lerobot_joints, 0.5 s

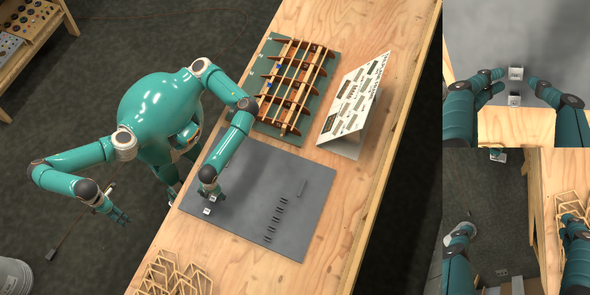R joints 101 131 -57 118 125 -111 10, 225 -455 236, 4 3 -100, 98 18 5, 126, tips 0 -75 146, 12 74 147, -12 74 147. L joints 120 20 -86 80 -70 82 101, 408 -118 58, -1 1 -100, 95 31 0, 34, tips 0 26 145, 12 -25 147, -12 -25 146. Torso joints 467. Base. Camera 911 -470 1681, -35 30 -89, 73 68 -6
{"right_j1.pos": 101.4, "right_j2.pos": 131.0, "right_j3.pos": -57.4, "right_j4.pos": 118.0, "right_j5.pos": 125.2, "right_j6.pos": -110.5, "right_j7.pos": 9.8, "right_grip.pos": 100, "right_thumb_x.pos": 0.0, "right_thumb_y.pos": -74.9, "right_thumb_z.pos": 145.6, "right_index_x.pos": 11.5, "right_index_y.pos": 73.6, "right_index_z.pos": 146.7, "right_middle_x.pos": -11.5, "right_middle_y.pos": 73.7, "right_middle_z.pos": 146.7, "left_j1.pos": 120.3, "left_j2.pos": 19.8, "left_j3.pos": -85.5, "left_j4.pos": 80.4, "left_j5.pos": -70.2, "left_j6.pos": 81.8, "left_j7.pos": 101.3, "left_grip.pos": 27, "left_thumb_x.pos": 0.0, "left_thumb_y.pos": 25.9, "left_thumb_z.pos": 145.4, "left_index_x.pos": 11.5, "left_index_y.pos": -25.0, "left_index_z.pos": 146.6, "left_middle_x.pos": -11.5, "left_middle_y.pos": -24.7, "left_middle_z.pos": 146.4, "t1.pos": 466.7, "forward.pos": 0.0, "left.pos": 0.0, "turn_left.pos": 0.0}

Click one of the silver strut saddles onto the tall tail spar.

{"right_j1.pos": 101.4, "right_j2.pos": 131.0, "right_j3.pos": -57.4, "right_j4.pos": 118.0, "right_j5.pos": 125.2, "right_j6.pos": -110.5, "right_j7.pos": 9.8, "right_grip.pos": 100, "right_thumb_x.pos": 0.0, "right_thumb_y.pos": -74.9, "right_thumb_z.pos": 145.6, "right_index_x.pos": 11.5, "right_index_y.pos": 73.6, "right_index_z.pos": 146.8, "right_middle_x.pos": -11.5, "right_middle_y.pos": 73.6, "right_middle_z.pos": 146.8, "left_j1.pos": 119.0, "left_j2.pos": 19.7, "left_j3.pos": -86.4, "left_j4.pos": 81.6, "left_j5.pos": -71.9, "left_j6.pos": 79.8, "left_j7.pos": 101.6, "left_grip.pos": 27, "left_thumb_x.pos": 0.0, "left_thumb_y.pos": 25.1, "left_thumb_z.pos": 145.0, "left_index_x.pos": 11.5, "left_index_y.pos": -24.5, "left_index_z.pos": 146.5, "left_middle_x.pos": -11.5, "left_middle_y.pos": -24.8, "left_middle_z.pos": 146.4, "t1.pos": 466.7, "forward.pos": 0.0, "left.pos": -0.2, "turn_left.pos": 0.0}
